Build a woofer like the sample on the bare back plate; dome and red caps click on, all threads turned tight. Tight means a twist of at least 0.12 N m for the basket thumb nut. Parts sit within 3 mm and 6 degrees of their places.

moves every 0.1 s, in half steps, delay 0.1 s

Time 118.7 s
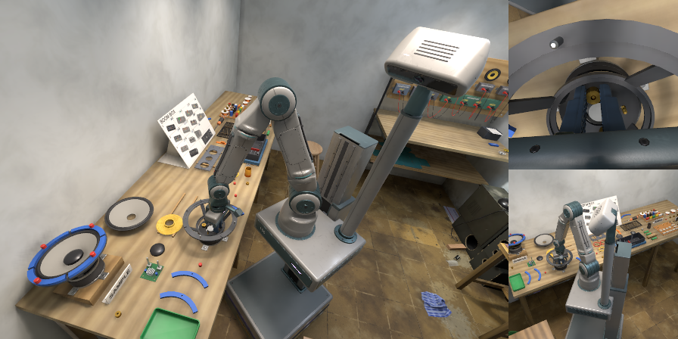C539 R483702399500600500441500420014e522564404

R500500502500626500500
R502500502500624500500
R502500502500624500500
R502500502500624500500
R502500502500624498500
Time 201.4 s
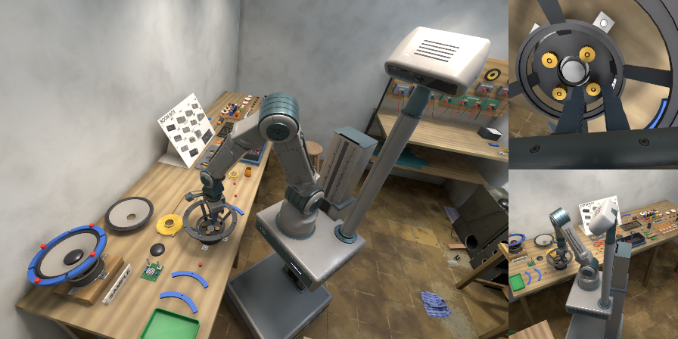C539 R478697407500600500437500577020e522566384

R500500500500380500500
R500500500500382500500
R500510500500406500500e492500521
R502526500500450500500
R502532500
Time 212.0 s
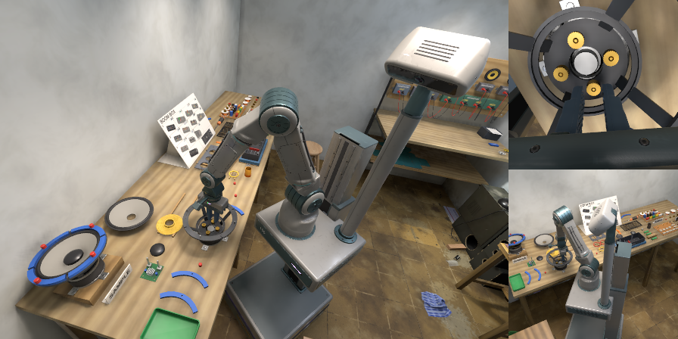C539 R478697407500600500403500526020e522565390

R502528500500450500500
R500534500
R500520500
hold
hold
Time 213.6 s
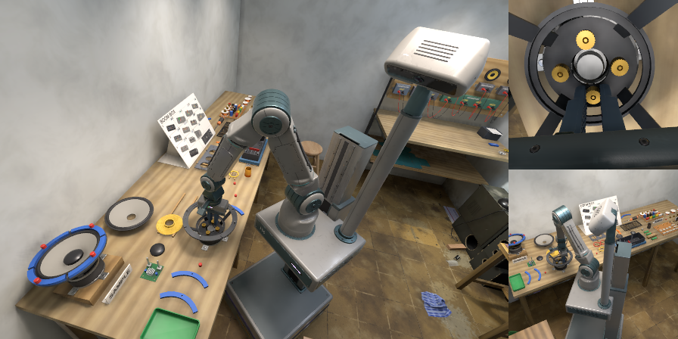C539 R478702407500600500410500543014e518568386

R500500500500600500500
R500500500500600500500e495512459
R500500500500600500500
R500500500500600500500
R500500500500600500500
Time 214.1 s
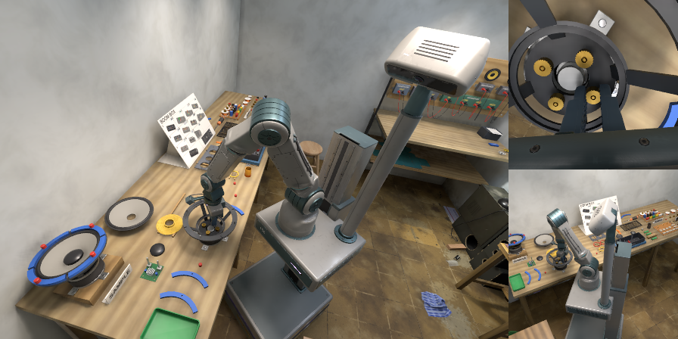C539 R478702407500600500475500597014e517571377

R500500500500594500500
R500500500500588500500e495520457
R500500500500586500500
R500500500500586500500
R500500500500584500500
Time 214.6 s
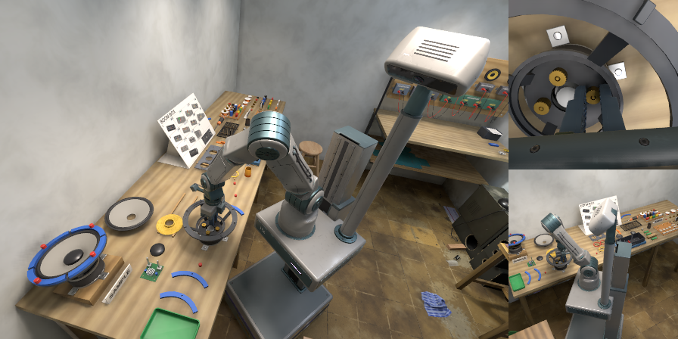C539 R478702407500600500552500585014e516575368

R500500502500584500500
R500500502500586500500e495528457
R500500502500586500500
R500500502500584500500
R500500502500584500500
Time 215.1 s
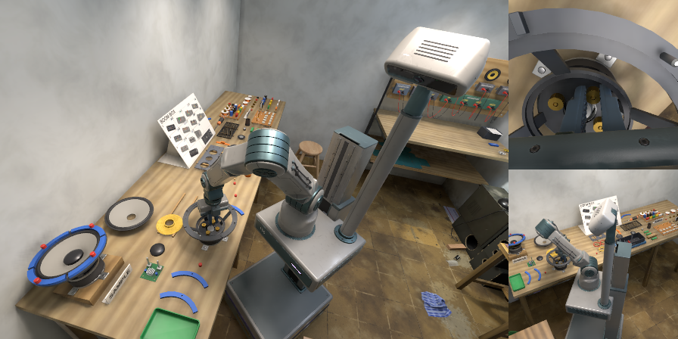C539 R478702407500600500596500528014e515581358

R500500502502584500500
R500500502502586500500e495532461
R500502502500586500500
R502502502500586500500
R502502502500586500500e495534467
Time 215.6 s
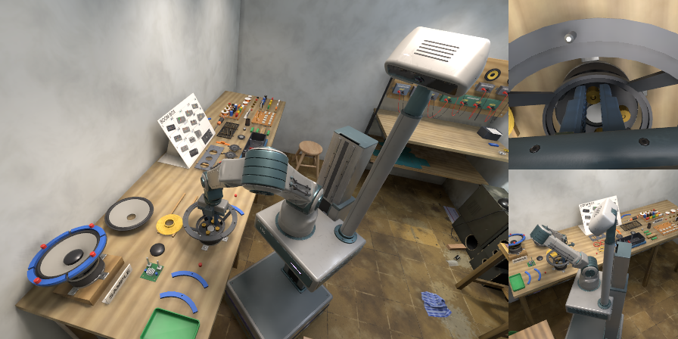C539 R478702407500600499590500456014e514588350

R500500500500490500500
hold
hold
hold
hold
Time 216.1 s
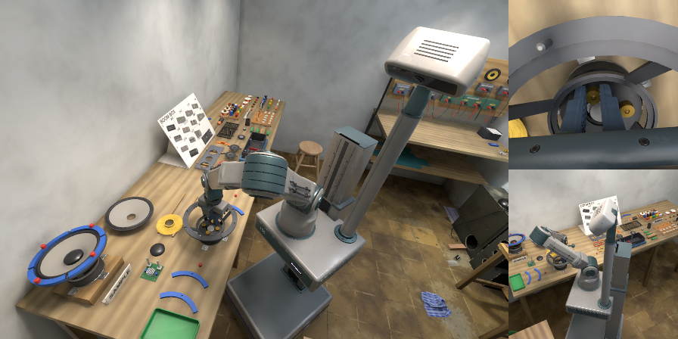C539 R478702407500600499588500452014e514588350

R500500502500498500510
R500500502500498500505
hold
hold
hold
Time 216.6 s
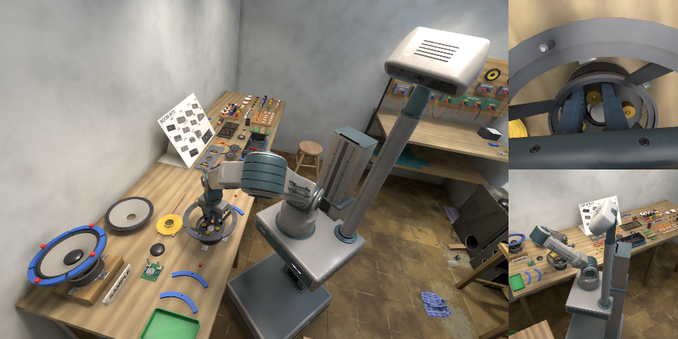C539 R478702408500600499588500453019e514588350

R500498500
R500492500
R500470500
R500446500
R500418502
R499402508500500500535
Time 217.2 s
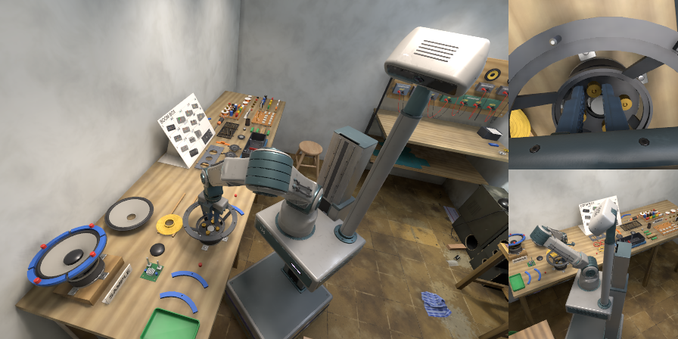C539 R478695408499600499588500453019e521583351

R503412534
R509436567e502476530
R516468596
R521488606
R533502609
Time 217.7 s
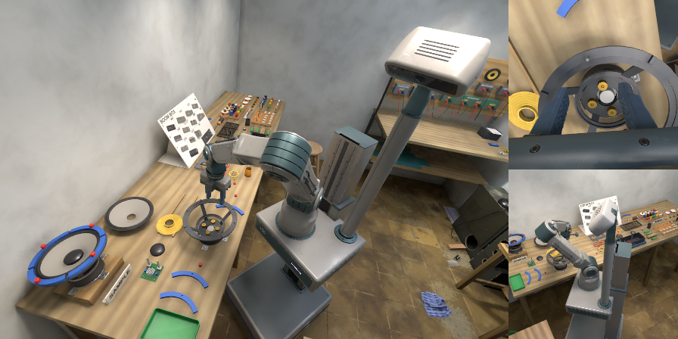C539 R480679422499600499588500453054e521576361

R539506608
R546514604
R550518600
R552524599502500498500
R550526598
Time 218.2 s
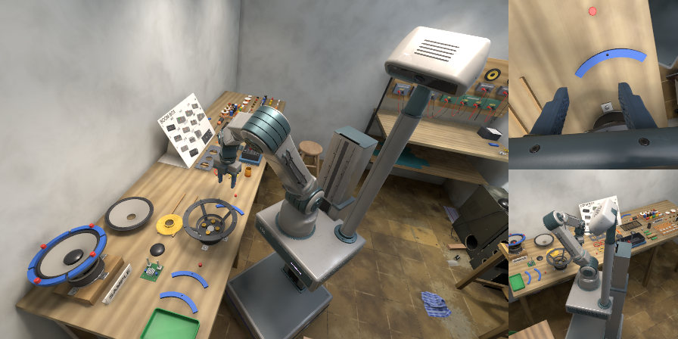C539 R491682448499600499588500453054e511573382

R546528600e455514591
R542526602e456520595
R540526604e458524597
R538526603e464528601
R538528603e470532602
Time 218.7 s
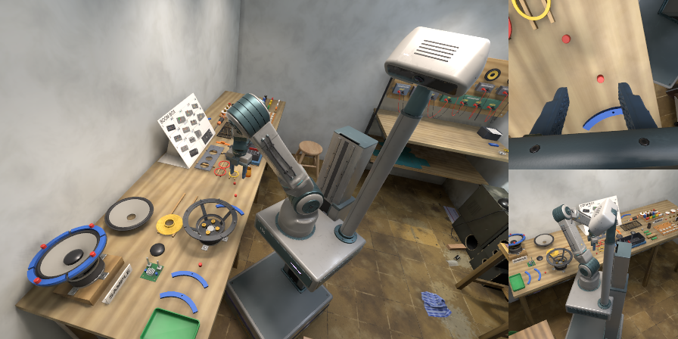C539 R502688474500600499589500454054e501577406

R538528603e476534600
R538526601e482536599
R534524595e487538591
R530520579
R523516562
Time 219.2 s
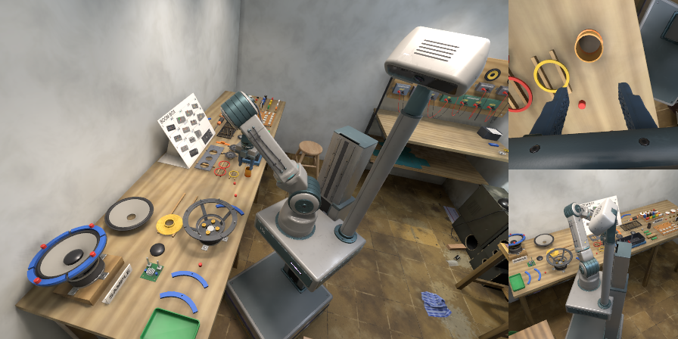C539 R511695499500600499589499453054e496587430

R513508535
hold
R500500500
hold
hold
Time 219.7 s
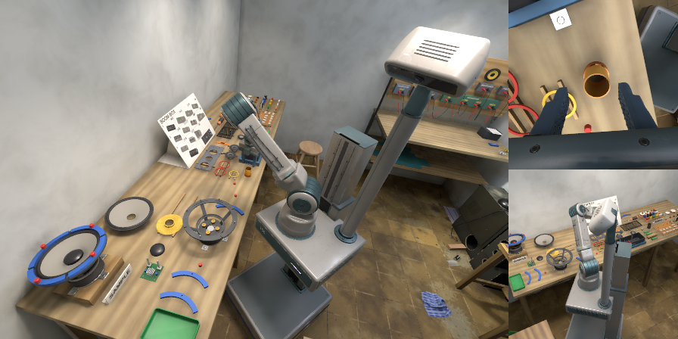C539 R513697505500600500589500453054e496589434

R502526494
R503550488
R503560490
R500548496
R500528498
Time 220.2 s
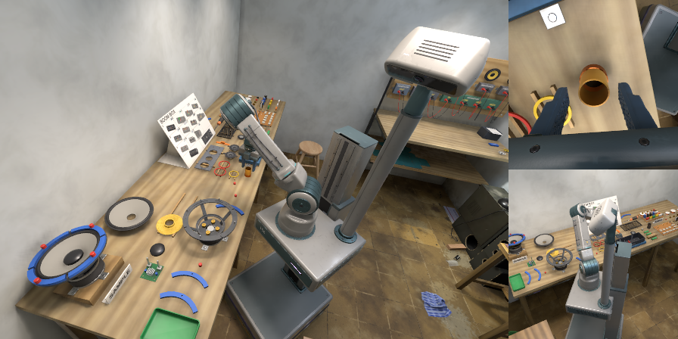C539 R514706503500600500588500453054e494593438

hold
R500502500
R500500500500500500495
hold
R500498500500500500495
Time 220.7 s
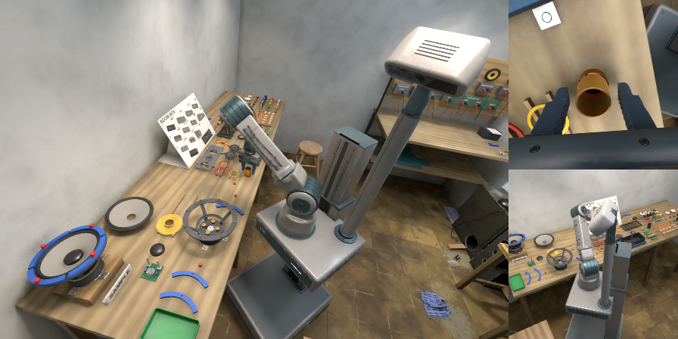C539 R514708504500600500588500453049e494593439

hold
R500500500500500500495
hold
R500500500500500500495
hold
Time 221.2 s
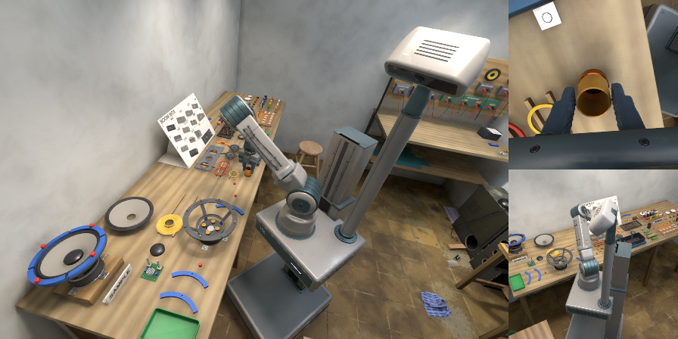C539 R514708504500600500588500453034e494593439

R500500500500500500495
hold
R500500500500500500495
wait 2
R500470498
R499438492
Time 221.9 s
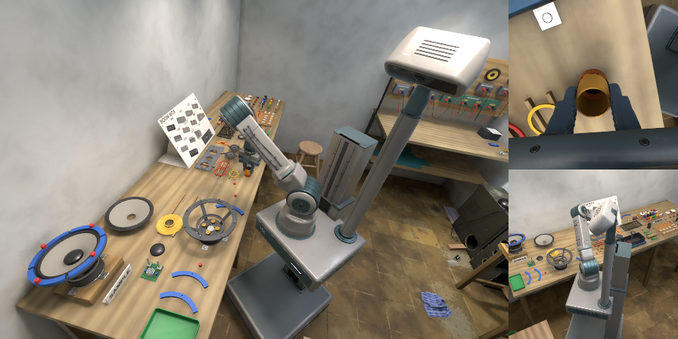C539 R514707504500600500588500453033e495592438

R490416471e515452439
R480418446e515450419
R470434423e518450403
R466452405e522454397
R464462397e525460396
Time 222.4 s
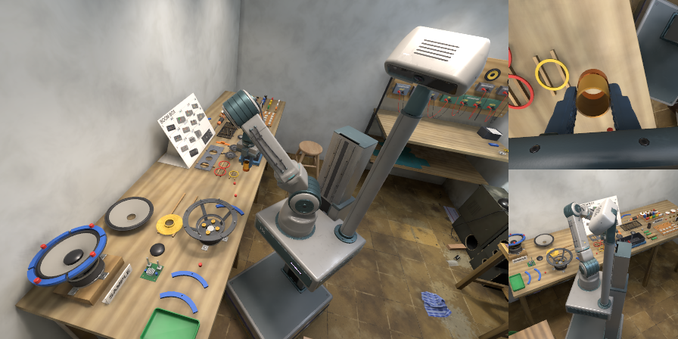C539 R509689489500600500588500453033e499580417

R460466396e529464394
R460468396e534470396
R460468396e540476397
R456468398e542482399
R450468402e540490403
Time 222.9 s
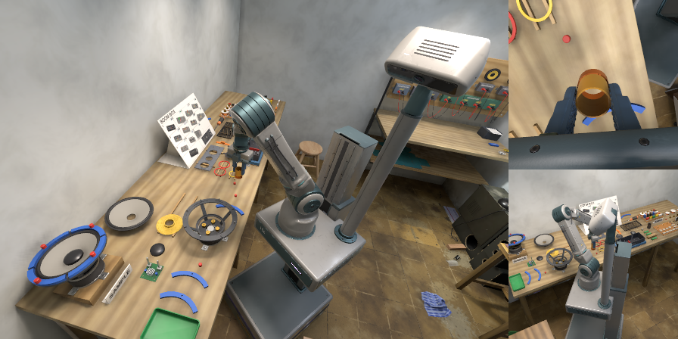C539 R498680463500600500588500453033e509572391

R443468405e536500407
R439468405e533506410
R442472403e535510413
R448474401e537512417
R456484396e541516419
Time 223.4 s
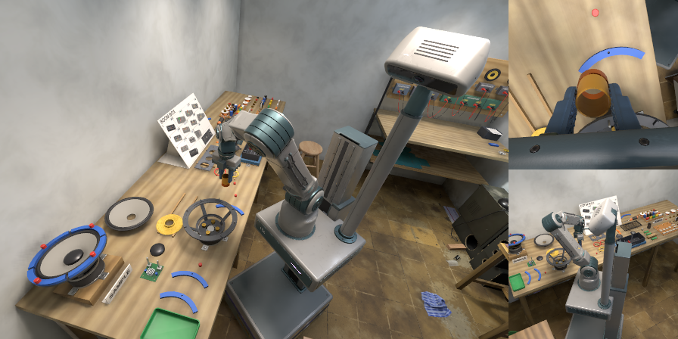C539 R485673439500600500588500453033e518574368

R463490393e542518423
R469500389e544520425
R473504389e546522429
R481518390e543524435
R488534401e535526443
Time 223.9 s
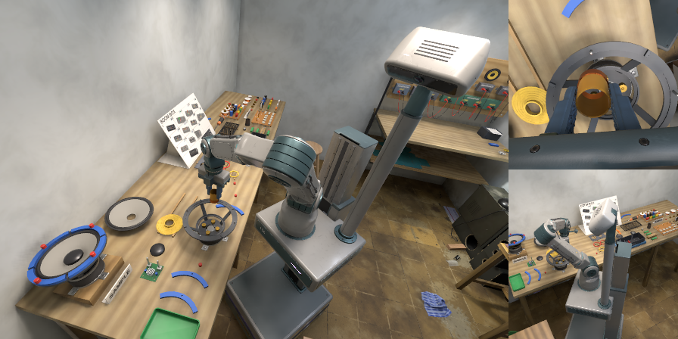C539 R477673411500600500588500453033e529580349

R494562427e507528460
R497584460e480528478
R499584486e462524493
R500566496
R500536500
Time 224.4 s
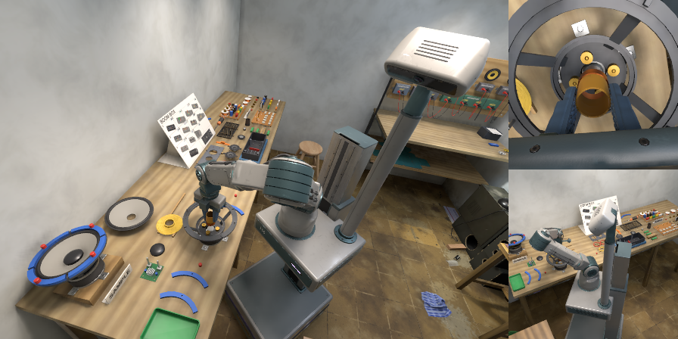C539 R476691401501600500588499453033e525586344

R500514500
hold
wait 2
R500500500
R500506500
R500510500
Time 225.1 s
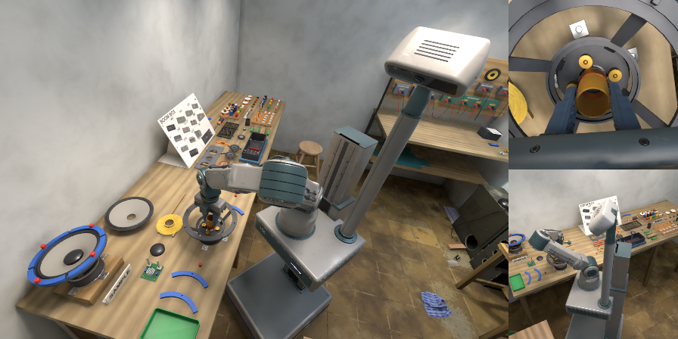C539 R476692400500600500588500453033e523587344

R500512500
R500512498
R500512498
R500512500500500502500
R500510500
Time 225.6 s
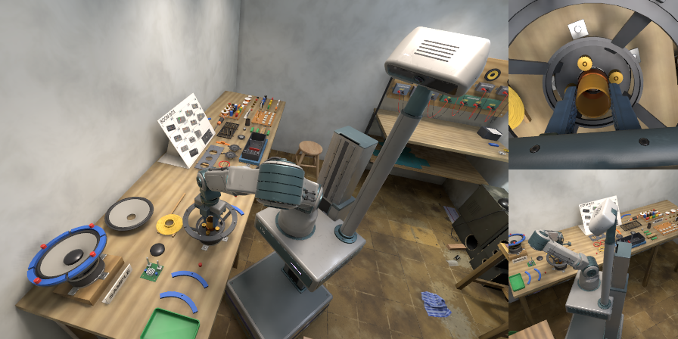C539 R476696400500600500588500453033e522588344

R500510500
R500510500
R500500500
hold
hold
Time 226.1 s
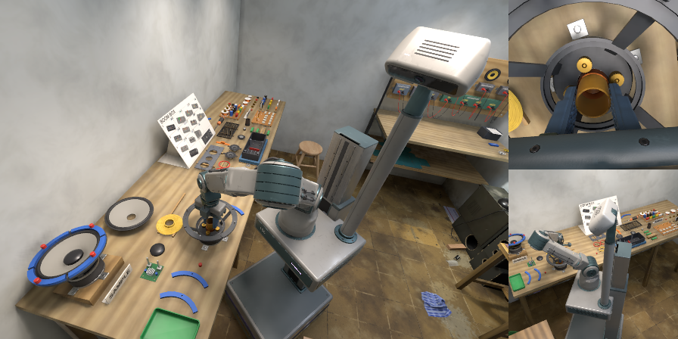C539 R476697400499600500588500453033e521588344

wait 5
R498502500
hold
hold
R500502498
hold
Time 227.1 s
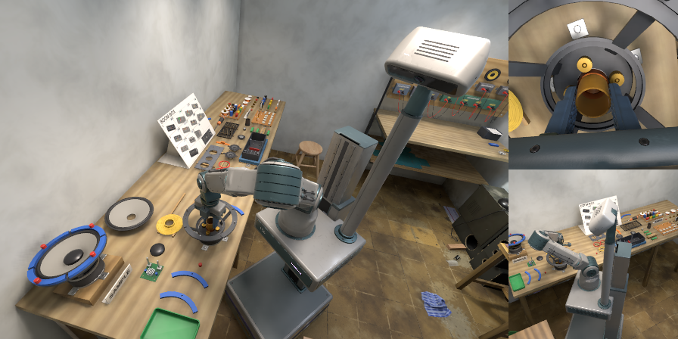C539 R476697400500600500588500453033e521588344

R502500500
hold
R502500502
hold
R500500504
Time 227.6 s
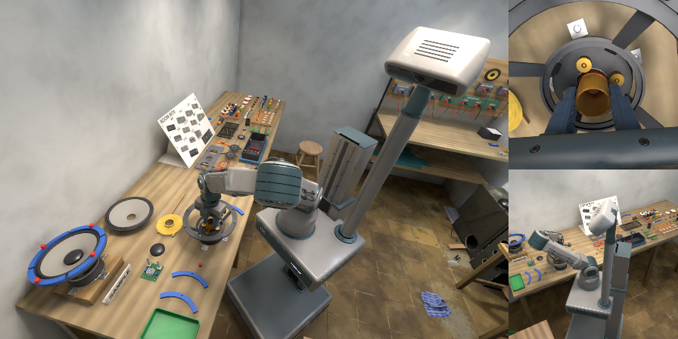C539 R476697400499600499588501453033e521588344

hold
R500500502
R498500500
R500500500
hold
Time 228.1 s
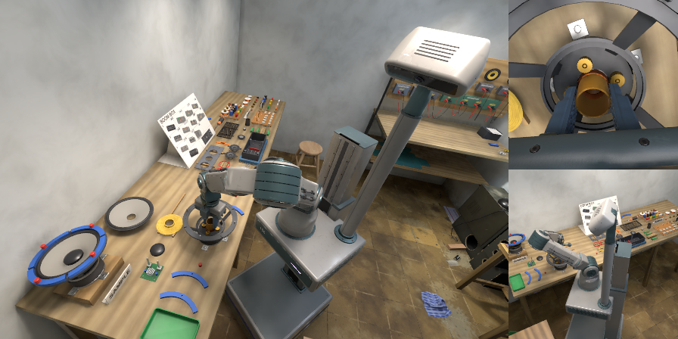C539 R476697400499600499588500453033e521588344

hold
R500502500
R500506500
R500510500
R500512500
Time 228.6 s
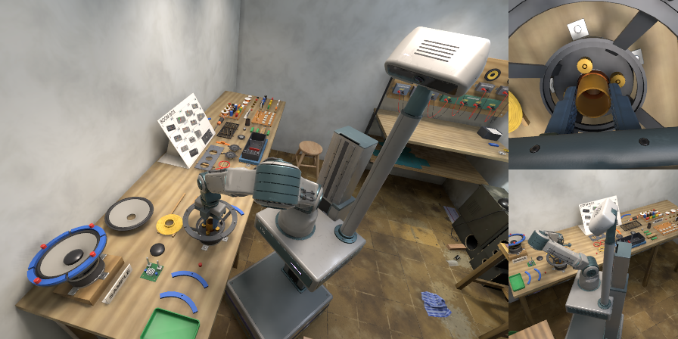C539 R476698400499600499588500453033e520589344

R500510500
hold
hold
R500500500
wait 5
R500500500500500500514
hold
hold
hold
hold
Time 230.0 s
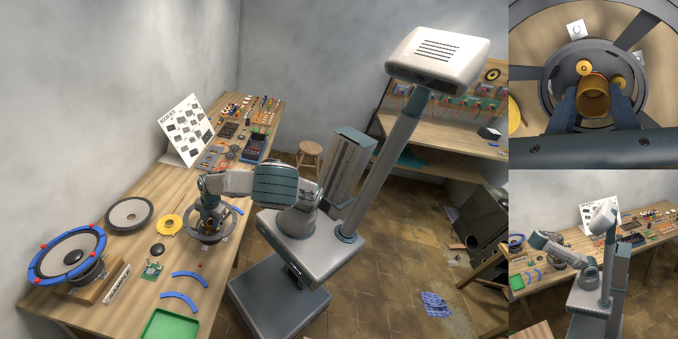C539 R476699400499600500588500453033e520589344

hold
hold
hold
R500484502
R498456502
R494426502
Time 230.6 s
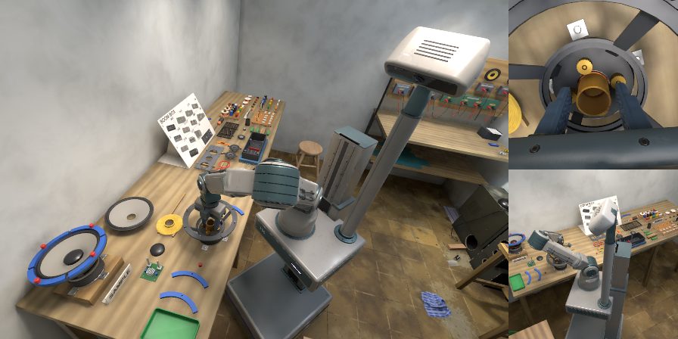C539 R476696400499600500588500453047e522587344

R486408503
R461416509500500500514e516486505
R428442516
R404472522
R392490525
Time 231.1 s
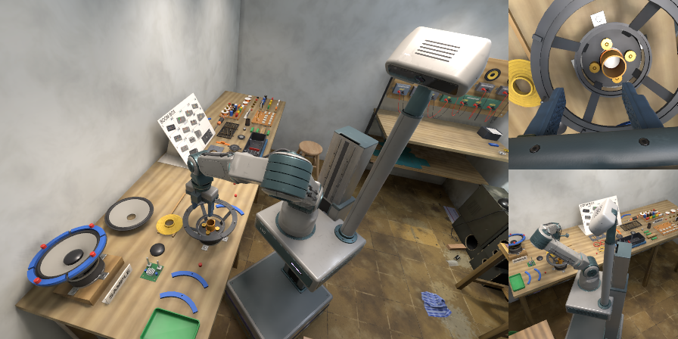C539 R463679403499600500588500453061e521585347

R392498525
R392502525500500500500
R400520522e420550528
R418548519e426556522
R441576513e437558515
